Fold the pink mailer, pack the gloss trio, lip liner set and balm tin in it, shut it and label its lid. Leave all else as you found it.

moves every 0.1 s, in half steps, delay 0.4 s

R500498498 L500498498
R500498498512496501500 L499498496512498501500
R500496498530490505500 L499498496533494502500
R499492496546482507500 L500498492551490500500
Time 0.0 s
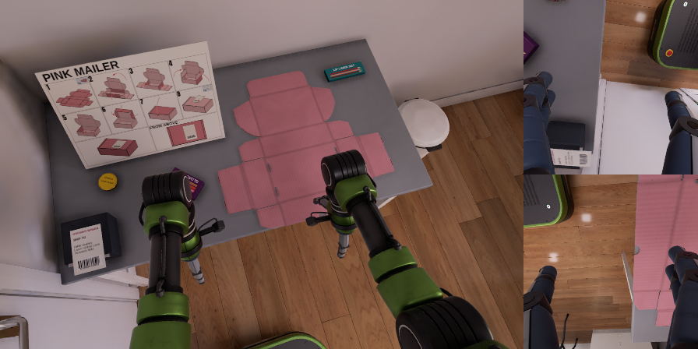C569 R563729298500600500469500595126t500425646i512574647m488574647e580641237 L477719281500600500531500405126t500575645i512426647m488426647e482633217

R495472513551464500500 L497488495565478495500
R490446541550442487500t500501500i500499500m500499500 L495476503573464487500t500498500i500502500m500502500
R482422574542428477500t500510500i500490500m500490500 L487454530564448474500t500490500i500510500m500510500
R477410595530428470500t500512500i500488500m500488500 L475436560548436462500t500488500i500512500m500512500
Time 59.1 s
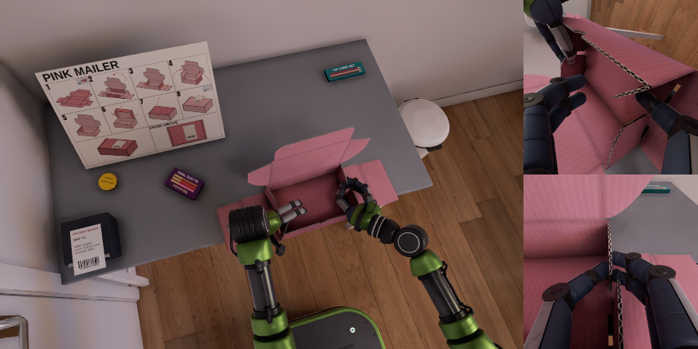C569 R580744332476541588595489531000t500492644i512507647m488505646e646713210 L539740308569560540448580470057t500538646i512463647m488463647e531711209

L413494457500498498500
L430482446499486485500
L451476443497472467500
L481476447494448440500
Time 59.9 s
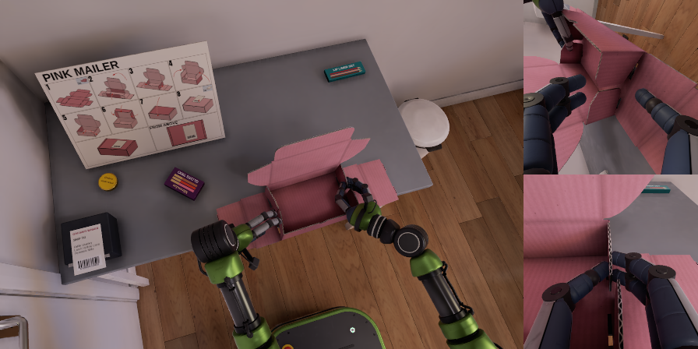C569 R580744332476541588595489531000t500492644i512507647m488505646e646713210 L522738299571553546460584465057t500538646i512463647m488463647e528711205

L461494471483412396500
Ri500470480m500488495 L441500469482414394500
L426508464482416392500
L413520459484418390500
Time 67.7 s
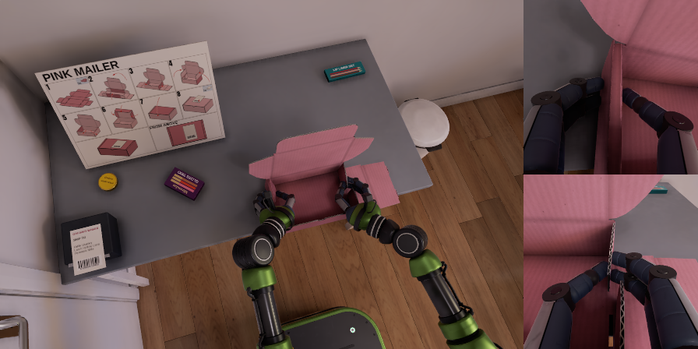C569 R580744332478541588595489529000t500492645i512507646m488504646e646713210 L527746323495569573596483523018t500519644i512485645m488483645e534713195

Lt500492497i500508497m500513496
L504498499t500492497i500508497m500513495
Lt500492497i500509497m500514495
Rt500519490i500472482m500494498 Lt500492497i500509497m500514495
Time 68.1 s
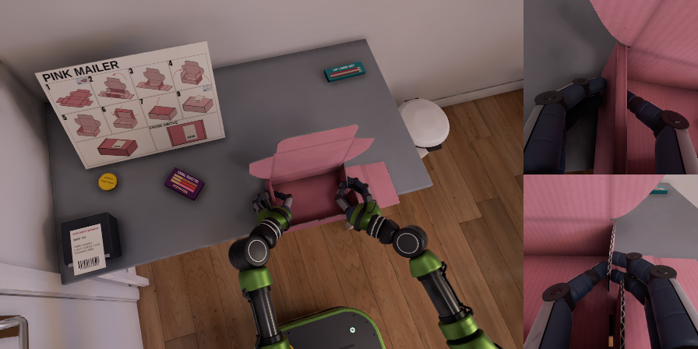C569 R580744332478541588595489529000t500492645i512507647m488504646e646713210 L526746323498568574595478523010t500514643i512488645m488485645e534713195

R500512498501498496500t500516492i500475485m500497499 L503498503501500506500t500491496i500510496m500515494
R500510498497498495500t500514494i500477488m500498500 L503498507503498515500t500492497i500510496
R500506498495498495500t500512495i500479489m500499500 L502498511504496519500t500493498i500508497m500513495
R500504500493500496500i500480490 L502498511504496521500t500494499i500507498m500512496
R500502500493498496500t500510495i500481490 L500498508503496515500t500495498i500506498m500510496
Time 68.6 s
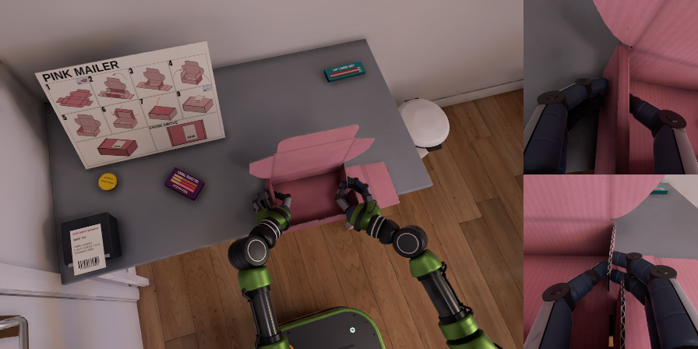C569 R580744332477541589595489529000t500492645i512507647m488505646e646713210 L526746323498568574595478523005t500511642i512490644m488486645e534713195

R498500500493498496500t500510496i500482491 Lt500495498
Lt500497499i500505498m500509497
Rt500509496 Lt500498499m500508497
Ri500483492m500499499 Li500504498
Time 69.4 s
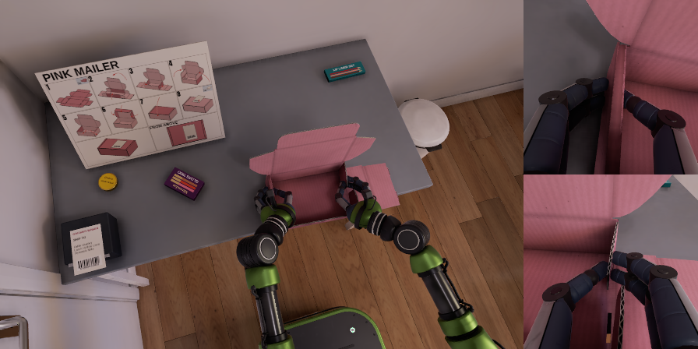C569 R580743332478547586595489530000t500491645i512508647m488506647e645713211 L525746325488565575596489525005t500512643i512490645m488488645e534713195

L502498502m500510496
L501498506500504500500
L501498506500504500500
L500498508500504500500t500494498i500507497m500511496
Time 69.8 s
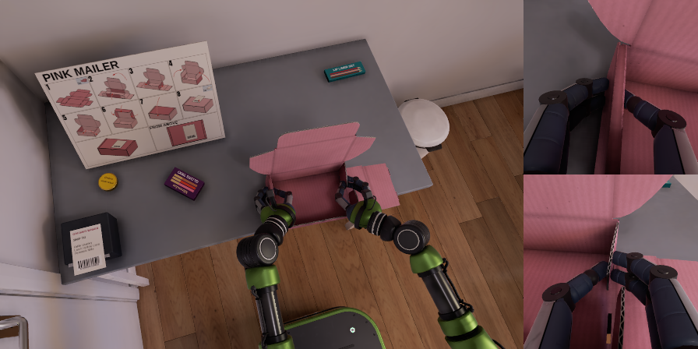C569 R580743332478546586595489530000t500491645i512509647m488506646e645713211 L525746325488565575596489525005t500512643i512490645m488488646e534713195

L501500506502504502500
L501502504503504505500
L502506500506502509500
R500502500502500498500 L502508500508500512500
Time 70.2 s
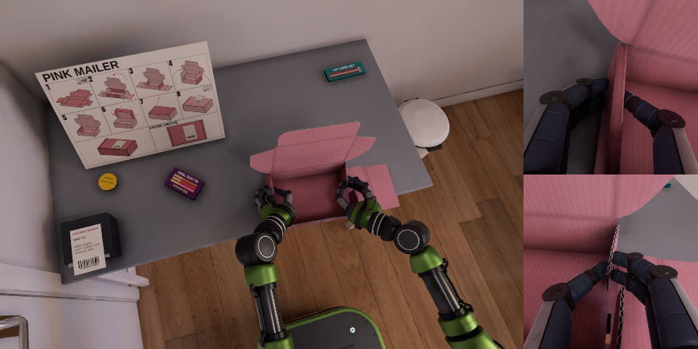C569 R580743332478546586595489530000t500491645i512509647m488506646e645713211 L525746326489565575597489524005t500512644i512490645m488488646e534713196

R500502500506500499500 L504510499509500514500
R498502502508500500500 L502512498509500514500
R498502502508498502500 L502516498509500514500
R498502502506498501500 L502518498505500513500
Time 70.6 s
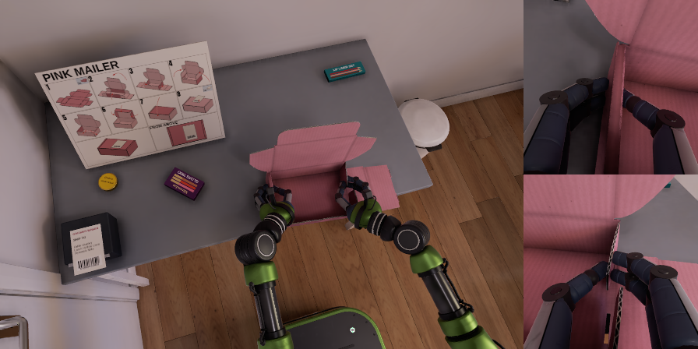C569 R580743332478546586595489530000t500491645i512509647m488506646e645713211 L525746327488563576597492522005t500512644i512490645m488489646e534713197

L502522498503500515500
L502526498501500515500
L504528499501500513500t500492497i500506498m500506498
L504528499502498511500
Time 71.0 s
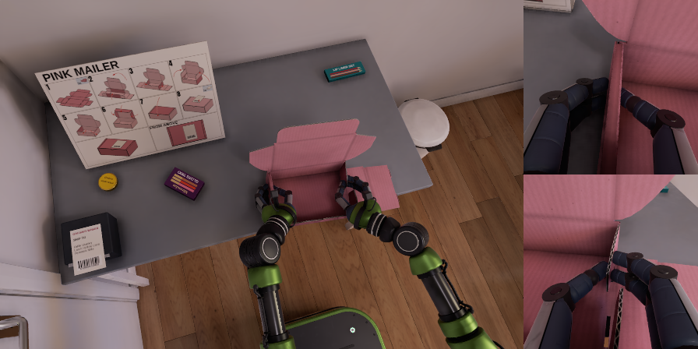C569 R580743333478543588595488530000t500491645i512509647m488506646e645713211 L525746327483559579598498522004t500512644i512490645m488490645e534713195

L504528499505498507500
hold
L502526498
hold
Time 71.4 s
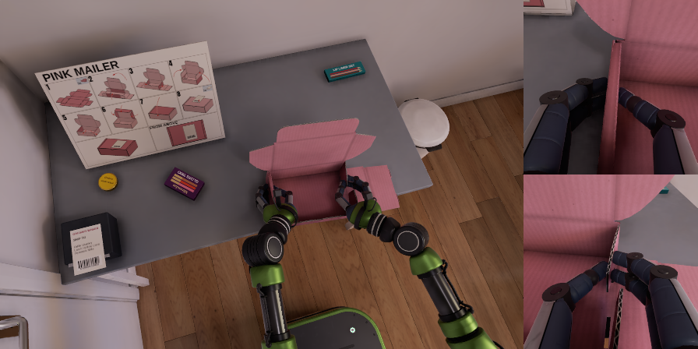C569 R580743333478542588595489530000t500491645i512509647m488506646e645713211 L525747327480559578598505521004t500512644i512490645m488491645e534713196

hold
L502528502505500505500
L503532505504502509500
L502534509504504511500
L501536513506504511500
L499536512506504509500
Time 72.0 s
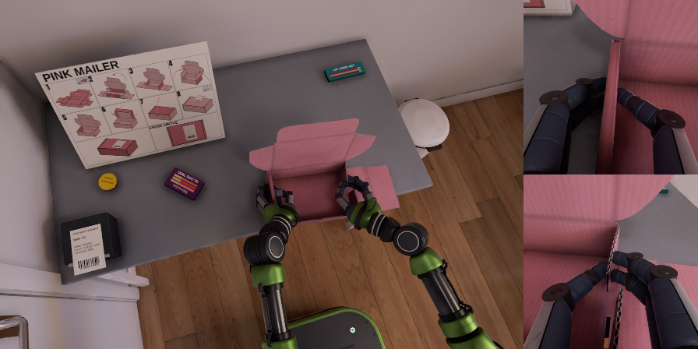C569 R580743333478543588595489530000t500491645i512509647m488506646e645713211 L525747327480559578598506521004t500512644i512490645m488491645e535713196

L500534510507502506500
R498504502 L498528508509502498500
L498520508510502492500
L497514505511504488500
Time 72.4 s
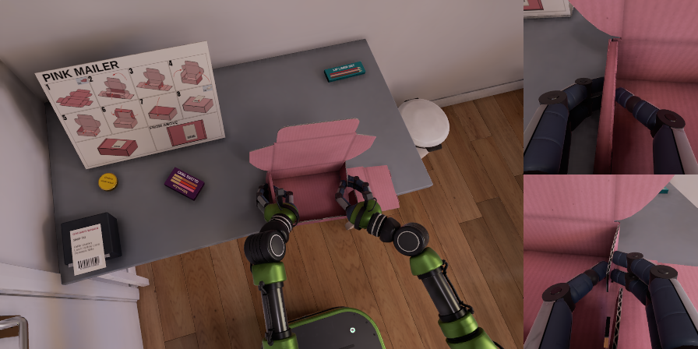C569 R580743332478542588595489530000t500491645i512509647m488506646e645713211 L525747328479560577598510519004t500511643i512489646m488490645e534713197

L497512505511504486500
L497510503
hold
hold
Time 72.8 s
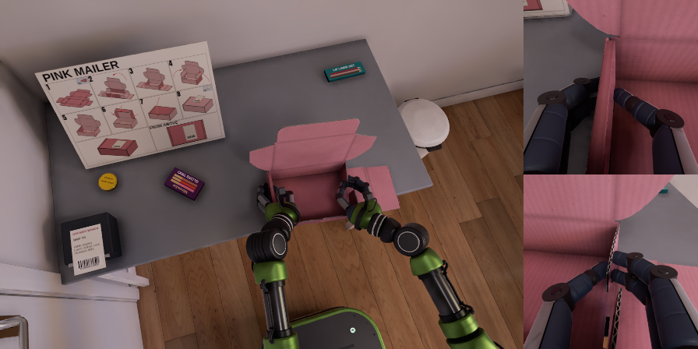C569 R580743332478543588595489529000t500491645i512509647m488506646e645713211 L526748328478560577598511519004t500510643i512487646m488489645e534713197

L500512500509506498500
hold
hold
hold
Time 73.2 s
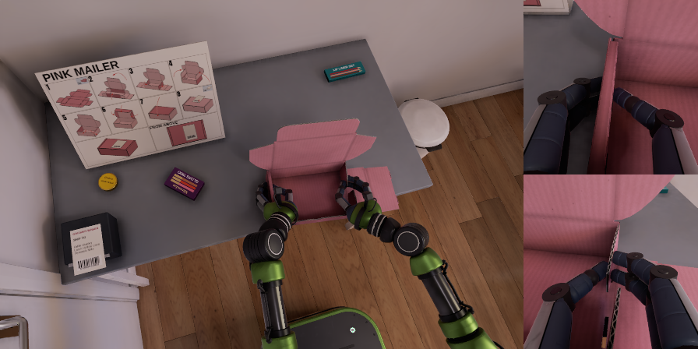C569 R580743332478543588595489529000t500491645i512509647m488506646e645713211 L525748329481560578598505520004t500510643i512487646m488488646e534713197

Rt500504498i500491496m500499500 L500512492507502497500t500489494i500514494m500514494
Rt500501500i500499500m500499500 L502512482506496499500t500482490i500519491m500519491
Rt500499500i500502500m500502500 L504512472506492499500i500519491
Rt500497500i500503500m500503500 L507512465508490500500t500482490i500519491m500519491
Rt500496500i500504500m500505500 L510512461506490499500
Rt500492499i500508499m500509500 L512512464507490497500
Rt500485500i500514499m500517500 L510510471504492499500
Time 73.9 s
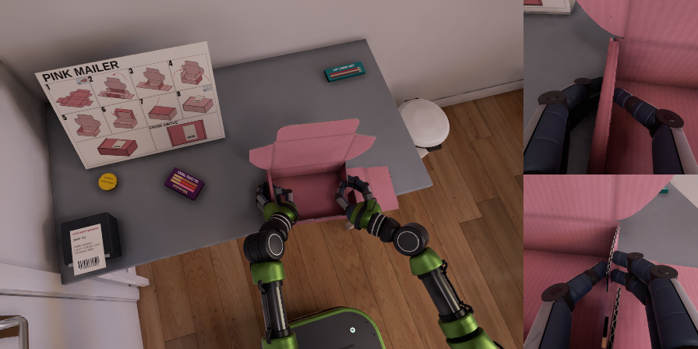C569 R580743333478543588595489530000t500490645i512509647m488506646e645713211 L525748329479560577597505522003t500509642i512488646m488488646e534713197

R500498502t500479500i500521499m500523500
R500470500t500481501i500519500m500522501
R504436499i500513500 L504510491502502498500
R517400495t500494500m500507500 L504510493
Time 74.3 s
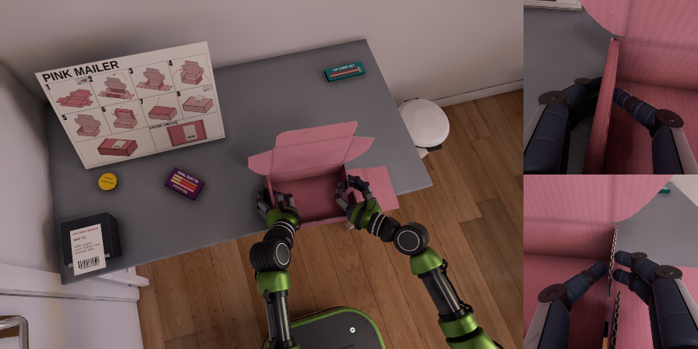C569 R580743332477543587594489531010t500486645i512514647m488511646e645713211 L526748324473558577595505530003t500509642i512488646m488488646e536713191

R540388496
R575410502494500501500
R609446509487498501500
R632484514480498508500
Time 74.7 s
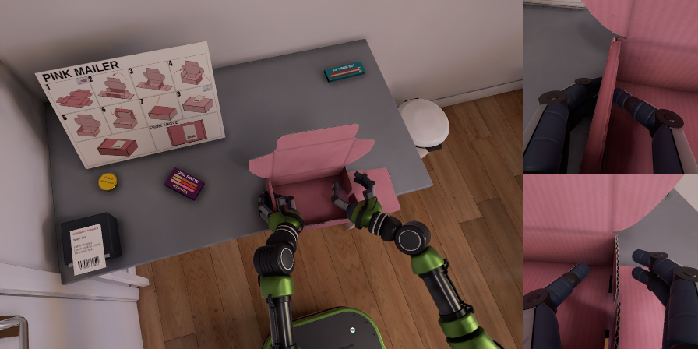C569 R580739333477542588595488531053t500464646i512534647m488534647e645713211 L526748323472557577595504532003t500509642i512489646m488488646e536713189

R643508512476496515500
R643526502480498526500
R640542487486502536500
R630560466499508545500
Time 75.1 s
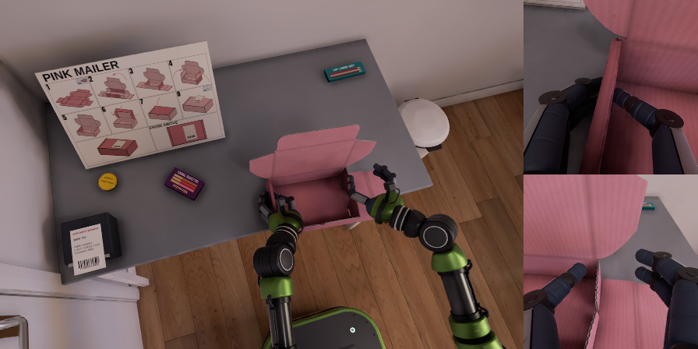C569 R590724333477545586594489531058t500462646i512537647m488537647e645713209 L526748323472557577595504531003t500509642i512489646m488488646e536713188

R621572452508512551500
R610584446521520554500
R600594443530528553500
R577612453533534546500
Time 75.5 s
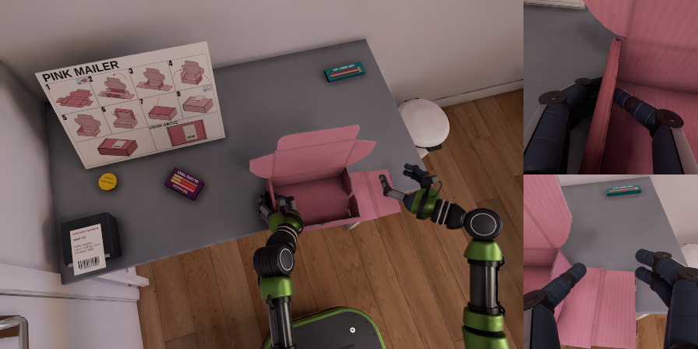C569 R612727333469551580594505533058t500462646i512537647m488537647e642713209 L526748323472557577595504531003t500509642i512489646m488488646e536713188

R557626463531534535500
R529632480520524521500
R512620490510514508500
R501582496
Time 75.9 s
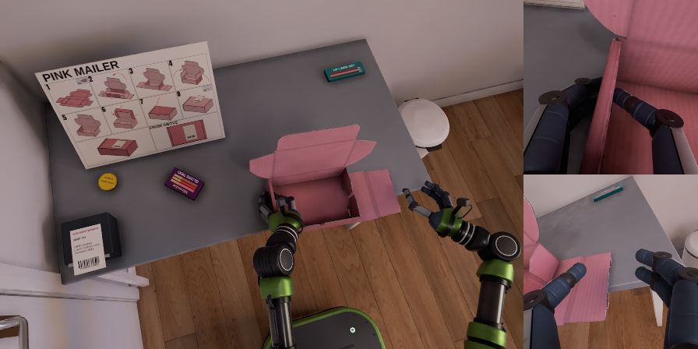C569 R631740326463535586592529527058t500462646i512537647m488537647e636712203 L526748323472557577595504531003t500509642i512489646m488488646e536713188

R497544497500502500500
hold
hold
hold
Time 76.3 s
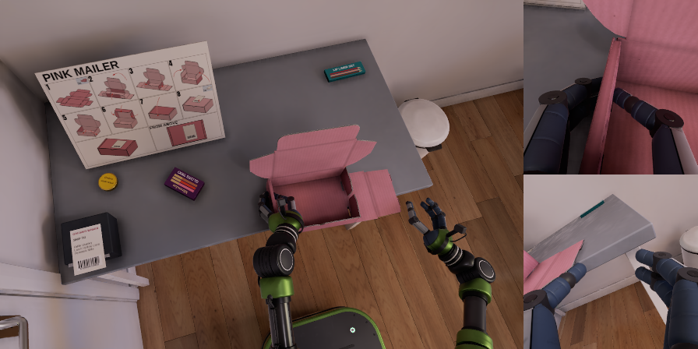C569 R638759322472516595589541519058t500462646i512537647m488537647e636713206 L526748323472557577595504531003t500509642i512489646m488488646e536713188

hold
hold
hold
R500498498
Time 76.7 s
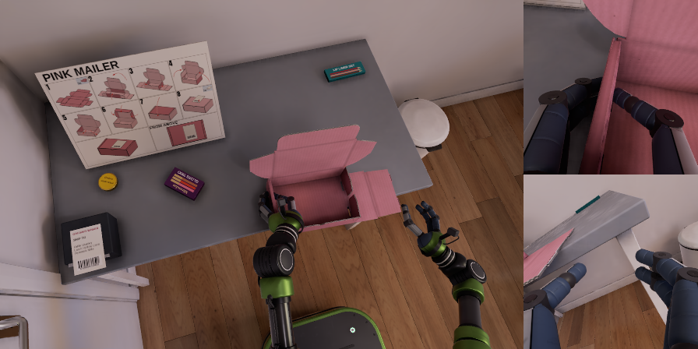C569 R638765321473516595589541519058t500462646i512537647m488537647e637713209 L526748323472557577595504531003t500509642i512489646m488488646e536713188

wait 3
R479500493500504500500
R455500488500506500500
R436500482500508500500
R436494482500508500500
R450472485493504503500
R469444491487498503500m500501500
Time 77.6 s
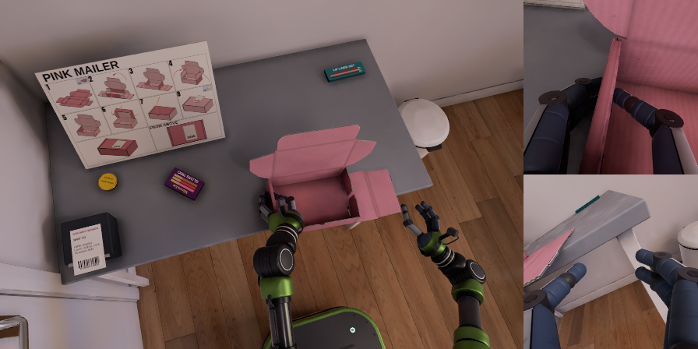C569 R636765321474517595590541518058t500462646i512537647m488537647e637713208 L526748323472557577595504531003t500509642i512489646m488488646e536713188

R478422495480492508500
R480416498475486511500t500499500i500501500
R473418500468482516500
R465422503461478518500t500498500m500501500 Lt500483491i500519491m500520491
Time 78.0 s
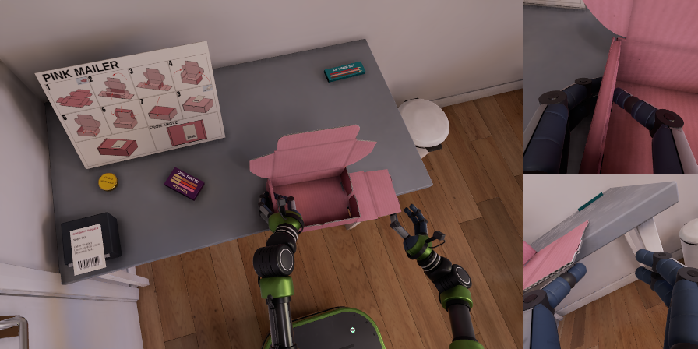C569 R627763319477518596590541513058t500462646i512537647m488537647e637712200 L526748323472557577595504531003t500509642i512489646m488488646e536713188

R455432509457474521500
R447442517454470525500
R441456528455470527500
R436466540461472529500 Li500522490m500518492
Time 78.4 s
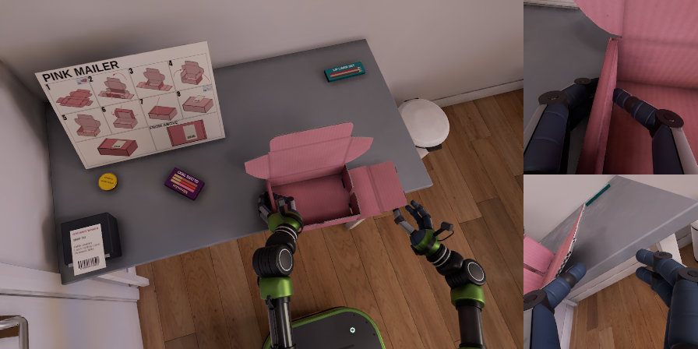C569 R623750318469531590586549513058t500462646i512537647m488537647e635710193 L526748322472557577595504531003t500509642i512488646m488489645e536713188

R436476544466474527500t500498500
R436482544472478527500t500497500 Lt500484492i500524489m500516493
R437488538479482522500t500496500
R440490534488488518500
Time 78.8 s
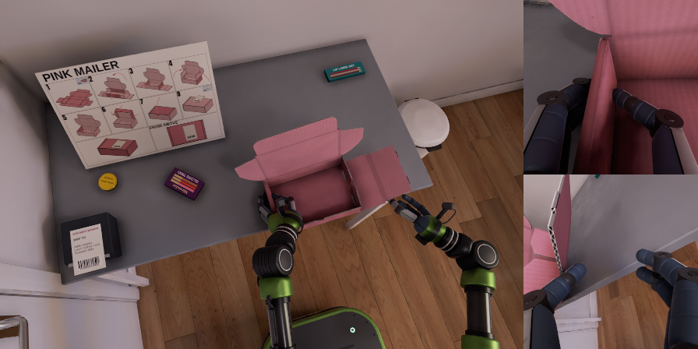C569 R614741321450546574576563512059t500462646i512537647m488538647e638711198 L526748322473558577595503531003t500508642i512486647m488490645e536713188

R445492529492492517500
R445494527495494515500t500498500i500502500m500501500 Li500526488
R446496525498494512500
R444494525498494508500
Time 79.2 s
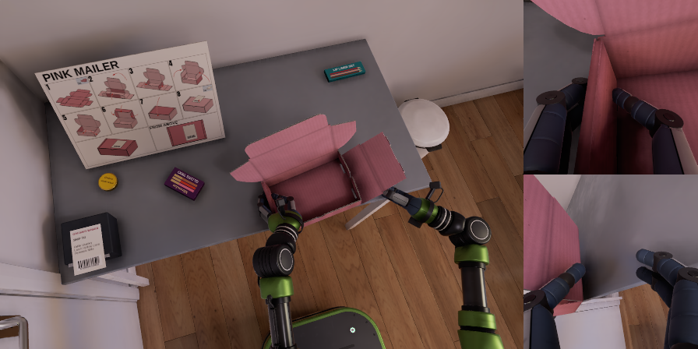C569 R603739328435548559565576510061t500460645i512537647m488538647e641713210 L526748322472558577595503532003t500509642i512485647m488491645e536713188

R442494521499492504500
R441494518500492502500t500496500i500501500m500502500
R440492512501494494500
R442488504503496486500t500495500
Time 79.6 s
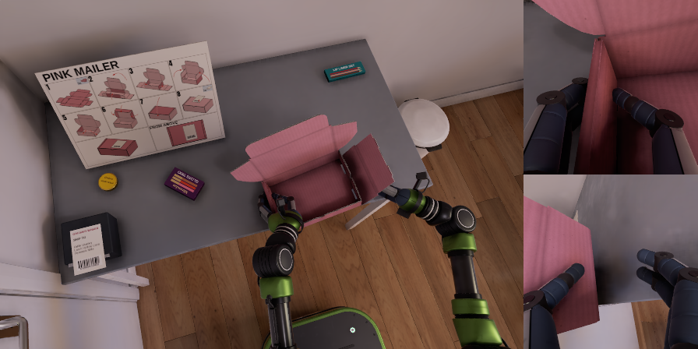C569 R594738332429544555558581510062t500460645i512539647m488538646e642713217 L526748322473558577595503532003t500509642i512485647m488491645e536713188

R452492496503498484500t500492501
R463500492t500489502 Lt500484491i500525489m500518491
Rt500484503
Rt500481503
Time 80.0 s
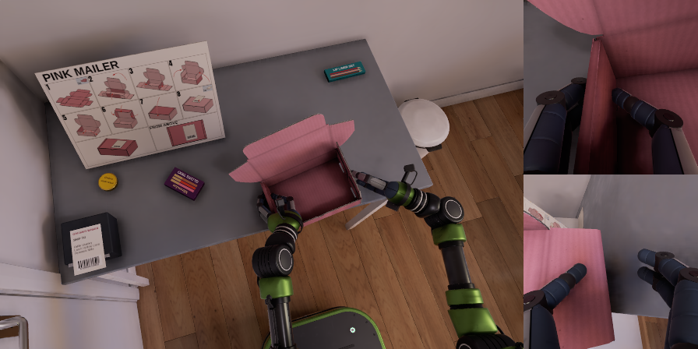C569 R586736336427543553556582512059t500464644i512539647m488540646e642713223 L526748322472558577595503532003t500508642i512484647m488490646e536713188

Rt500478503
Rt500476502
Rt500475502
Rt500475501
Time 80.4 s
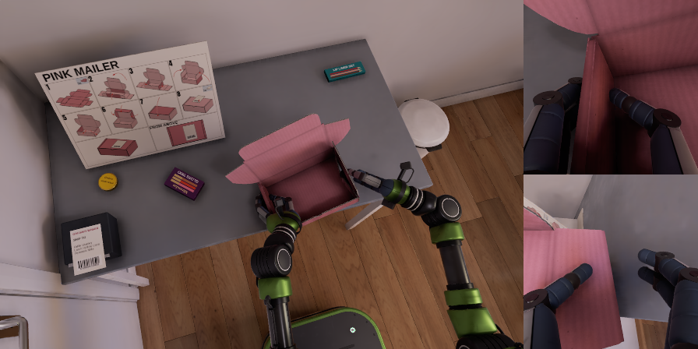C569 R584734336429544555559579513053t500470643i512539647m488540646e642713223 L525748322472558576595503532003t500505641i512481648m488488646e536713188

Rt500475501
R476516489500494492500t500476500
hold
hold
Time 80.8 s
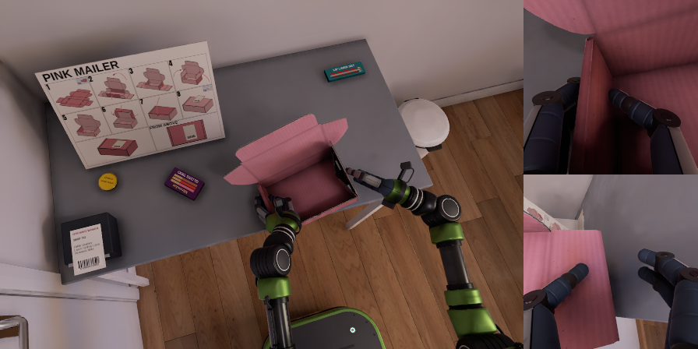C569 R584733336429544555559580513059t500464645i512539647m488540646e642713223 L525748322473559576595503532004t500505641i512480648m488487646e536713188

R490516492500490492500 L516504503
R505518497500486492500t500486499 L516502503
R516518503499482494500t500489500 L516498503
R525516509501484494500t500492500 L514496501
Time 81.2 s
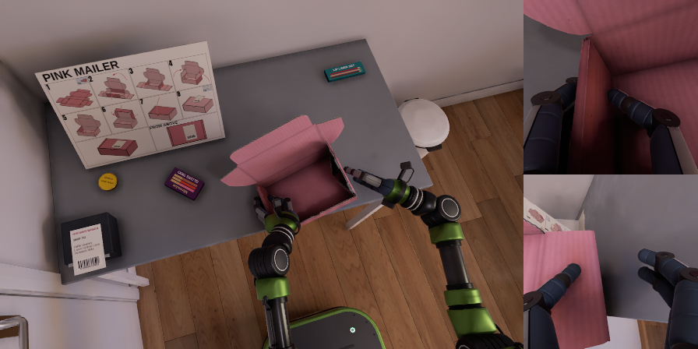C569 R584733337428543555558581512068t500454646i512539647m488540646e642713223 L525748322474559576595501531004t500504641i512479648m488487646e536713188

R530512511501484496500t500496500 L512496501
R536510512500486498500t500500501
R541508511501490496500t500504500 Li500526490m500518492
R543510509501496494500t500506500 Lt500483491i500522491
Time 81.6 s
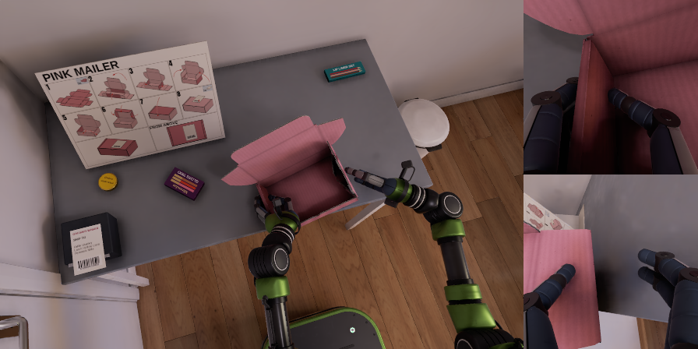C569 R586735337425543550557581515075t500448646i512539647m488540646e642713225 L525748322474559576595501531004t500505641i512479648m488488646e536714189

R543512507502498492500t500507500 Lt500485492i500519492m500516493
R541514509502500490500t500507500 Lt500490495i500514495m500512495
R541512509502500490500t500506499
R539512508502500490500t500505499 Lt500489495
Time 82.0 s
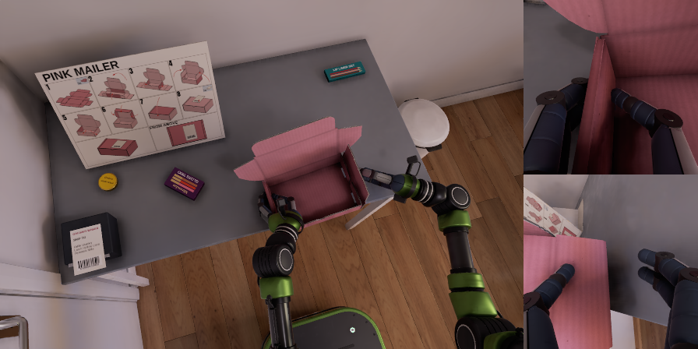C569 R591737339422543545556581519074t500449646i512539647m488540646e642713232 L527748322473558577595503531003t500507641i512484647m488489646e536714188

R530508504
hold
hold
hold
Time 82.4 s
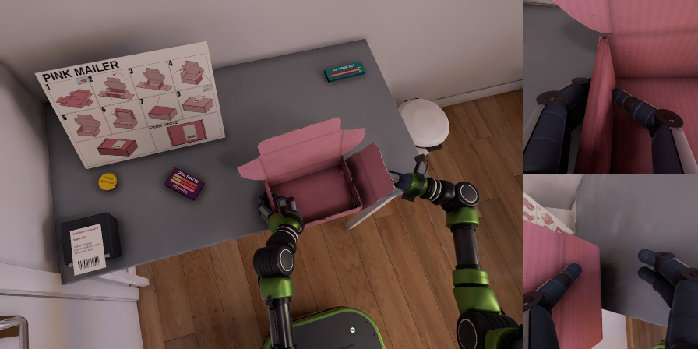C569 R598739341424547545559578520066t500457646i512539647m488540646e643712234 L527748322472557577595504531003t500508642i512485647m488489646e536713188

hold
R513502499508506493500t500503500i500498500m500498500 L498498500499500504500
R525506499515510489500t500511499i500492499m500492499 L498498500498500508500t500487493m500513494
R535508499520514484500t500504500i500497500m500497500 L498498502498500510500t500488494i500512495m500512495
R537508500522514482500t500512498i500490499m500490499 L498498502498500510500t500487493i500513495m500513494
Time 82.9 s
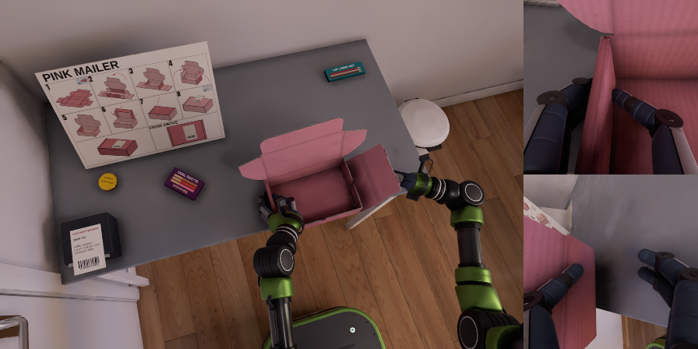C569 R601740341425548545561577520064t500459645i512539647m488540646e644712235 L527748322472558577595504531003t500508642i512485647m488489646e536713188

R537508500522516482500t500496501i500502501m500502501 L498496502498502512500t500485492i500515494m500515493
R535508501522516482500 L498498502498502512500t500482490i500517493m500517492
R525506499t500493501 L498502500t500482489i500518492m500519491
R515502499508506491500m500502500 L500508500t500481489
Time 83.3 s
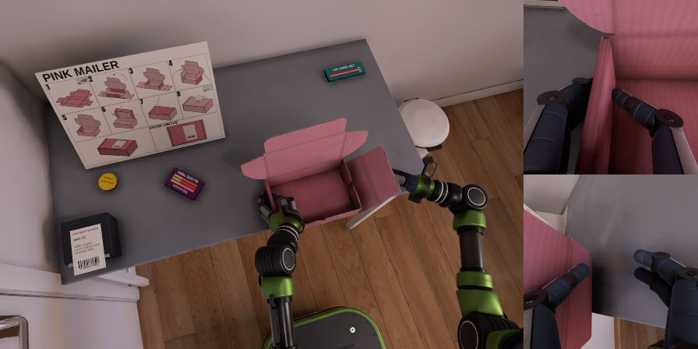C569 R605741341430549552567571522053t500465645i512535646m488535646e644712232 L526748322470557576595508531003t500508642i512485647m488488646e536713188

L500514498
L500516498
hold
hold
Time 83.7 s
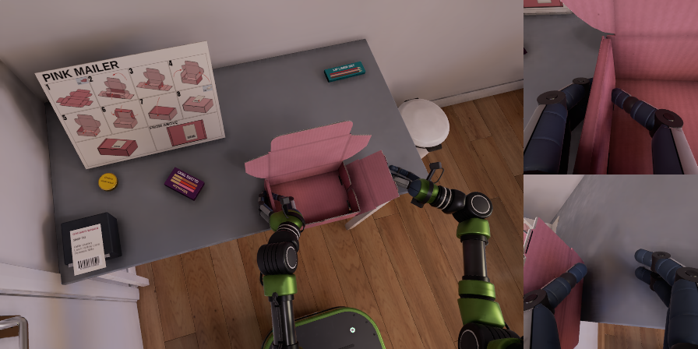C569 R610743342439548563574562524057t500462646i512536647m488537647e644713227 L526748323467557576594514530003t500507641i512486647m488488646e536713189

hold
L498514498
hold
R491488504495500503500t500499500i500502500m500501500
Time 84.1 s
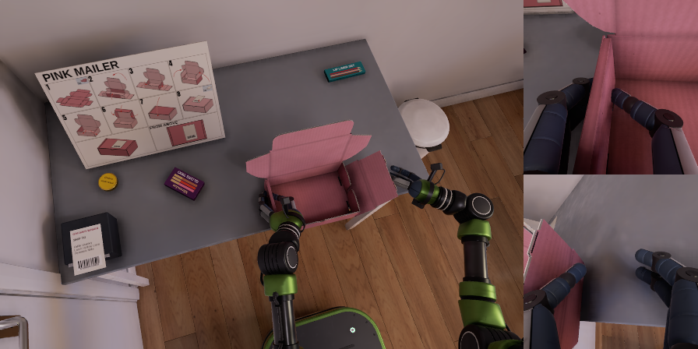C569 R611743342440549563575561524058t500462645i512536647m488537647e643713227 L526748323467557576594514530002t500507641i512486647m488488646e536713190

R478472510486500509500
R462458514478496516500
R447456509475492521500
R436460503476490526500
R430468493482490525500
R431476489489494522500
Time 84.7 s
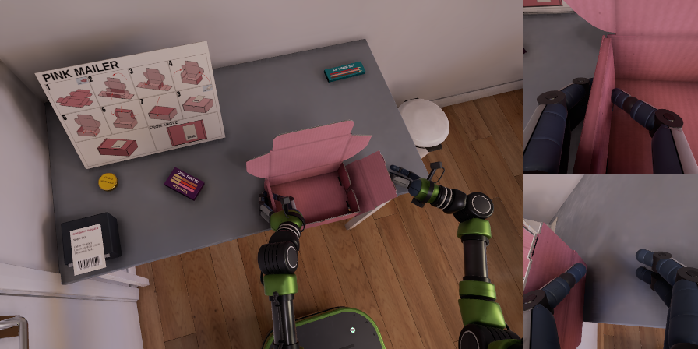C569 R611742342440549563575562523059t500462645i512537647m488537647e644713228 L526748323467557575594514530002t500507641i512486647m488488646e536713190

R433482486492496519500
R439488487495498515500t500498500i500501500m500501500
R444494486498500512500
R446502486
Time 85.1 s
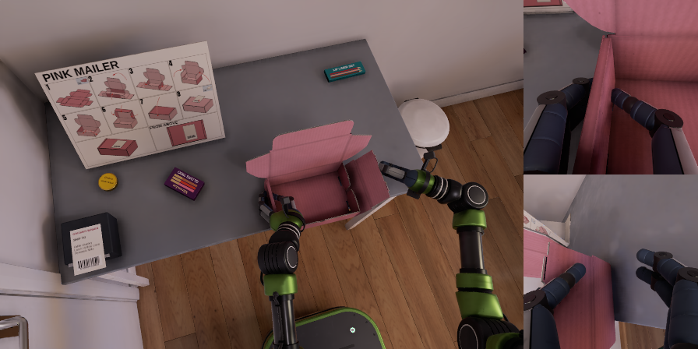C569 R600735343430549553564575516060t500461645i512538647m488538647e643713231 L526748323467557575594514530002t500507641i512486647m488488646e536713190

R448506487499500504500t500498500m500501500 Li500517493
R457506489t500498500
Rt500498500
R486502497
